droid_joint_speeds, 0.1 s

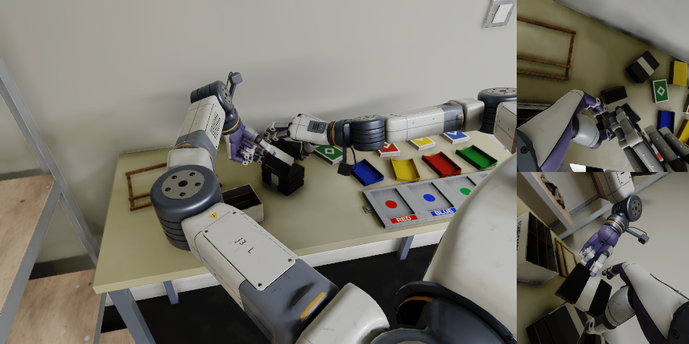R joints 67 58 -80 122 6 -42 54, 600 -149 148, 65 4 -76, 61 56 55, 96, tips 15 -8 124, 24 104 125, 7 104 125, -10 41 58, -22 41 53. L joints 88 4 -86 48 108 -77 66, 614 -97 144, -60 -57 -56, -67 -3 75, 17, tips 15 -30 124, 24 -63 126, 6 -62 126, -9 -40 58, -21 -40 53. Torso joints 683. Base. Camera 69 378 671, 60 -49 -63, -65 -76 -3

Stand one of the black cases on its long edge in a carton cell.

[0.37, 0.20, -0.08, 0.00, 0.82, 0.10, -0.36, 0.00, 0.000, 0.000, 0.000, 0.000, 0.000, 0.000, 0.000, 0.000, 0.000, -0.005, -0.003, 0.014, 0.004, -0.007, 0.020, 0.13, 0.15, -0.11, 0.25, -0.15, 0.07, -0.19, 0.98, 0.000, 0.000, 0.000, 0.000, 0.000, 0.000, 0.000, 0.000, 0.000, -0.005, -0.008, -0.010, -0.003, -0.008, -0.010, -0.005, 0.000, 0.000, 0.00]
